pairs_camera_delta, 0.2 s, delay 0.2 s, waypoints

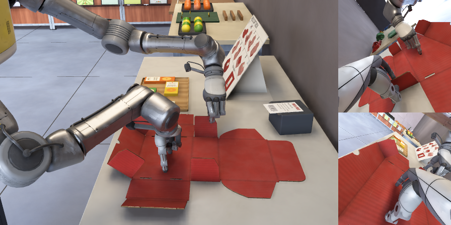R -8 137 1138, 4 90 43, 18 -43 88, 56, tips 11 2 133, 15 100 135, 7 47 79, -11 43 70. L 139 28 1256, 3 95 32, -3 -31 95, 8, tips 17 -33 122, 19 -67 122, 7 -47 79, -11 -44 70. Base. Camera 627, -3 -90 -43

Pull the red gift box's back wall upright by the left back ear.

R: position x=-3 y=+12 z=+4 rotation rx=+0.9 ry=-0.2 rz=+0.4 grip=-1 thumb thumb_x=+0 thumb_y=+1 thumb_z=+0 index index_x=+1 index_y=+0 index_z=+0 middle middle_x=+0 middle_y=+0 middle_z=+0 ring ring_x=+0 ring_y=+0 ring_z=-1 | L: position x=+1 y=+1 z=+0 rotation rx=+0.2 ry=-0.5 rz=-0.2 grip=-4 thumb thumb_x=+1 thumb_y=-4 thumb_z=+0 index index_x=-1 index_y=+3 index_z=+1 middle middle_x=+0 middle_y=+0 middle_z=+1 ring ring_x=+0 ring_y=+0 ring_z=+1 | base forward=+0 left=+0 turn_left=+0.0
